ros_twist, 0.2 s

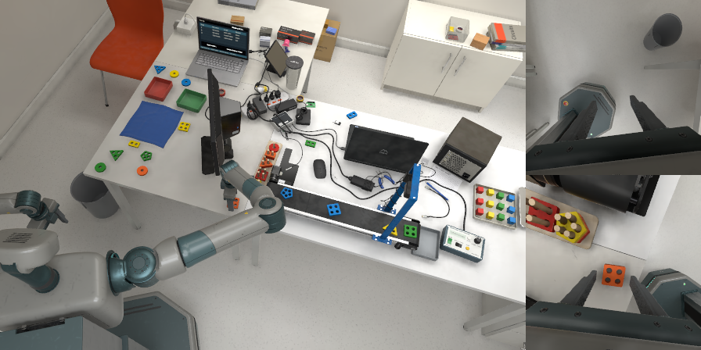R 460 -569 30, 0 0 -100, -94 34 0, 78. L 418 151 119, 1 0 -100, 90 -43 1, 78. Base. Camera -359 -486 1627, 50 -13 -86, -21 -98 3

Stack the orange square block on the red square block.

right_twist: {linear: {x: -0.002, y: 0.002, z: -0.038}, angular: {x: 0.00, y: 0.00, z: 0.00}}
right_gripper: {position: 0.078}
left_twist: {linear: {x: 0.000, y: 0.000, z: 0.000}, angular: {x: 0.00, y: 0.00, z: 0.00}}
left_gripper: {position: 0.078}
cmd_vel: {linear: {x: 0.000, y: 0.000}, angular: {z: 0.00}}
